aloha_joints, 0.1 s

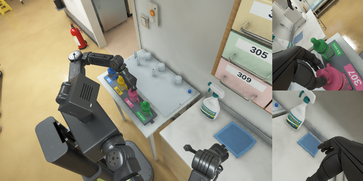R joints -63 76 91 125 87 -81 21, 376 -426 241, 0 0 -100, 100 0 0, 81, tips 13 -10 103, 18 89 104, 3 90 105, -11 90 102, -24 88 86. L joints 80 72 -76 134 104 -61 -22, 361 155 146, 0 0 -100, -17 99 0, 20, tips 12 -20 105, 21 -51 106, 5 -54 105, -8 -36 47, -18 -35 43. Torso joints 693. Base. Camera 101 -452 1009, 26 54 -80, 79 -60 -15
[1.402, 1.256, -1.320, 2.333, 1.820, -1.063, -0.380, 0.24, 0.012, -0.020, 0.105, 0.021, -0.051, 0.106, 0.005, -0.054, 0.105, -0.008, -0.036, 0.047, -0.018, -0.035, 0.043, -1.103, 1.325, 1.591, 2.182, 1.519, -1.422, 0.370, 1.00, 0.013, -0.010, 0.103, 0.018, 0.089, 0.104, 0.003, 0.090, 0.105, -0.011, 0.090, 0.102, -0.024, 0.088, 0.086, 0.693, 0.000, 0.000, 0.000]

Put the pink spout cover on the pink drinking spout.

[1.441, 1.234, -1.289, 2.327, 1.857, -1.102, -0.347, 0.44, 0.012, -0.013, 0.104, 0.020, -0.064, 0.105, 0.005, -0.063, 0.105, -0.008, -0.035, 0.050, -0.018, -0.034, 0.045, -1.103, 1.324, 1.591, 2.182, 1.519, -1.422, 0.370, 1.00, 0.013, -0.010, 0.103, 0.018, 0.089, 0.104, 0.003, 0.090, 0.105, -0.011, 0.090, 0.102, -0.024, 0.088, 0.086, 0.693, 0.000, 0.000, 0.000]
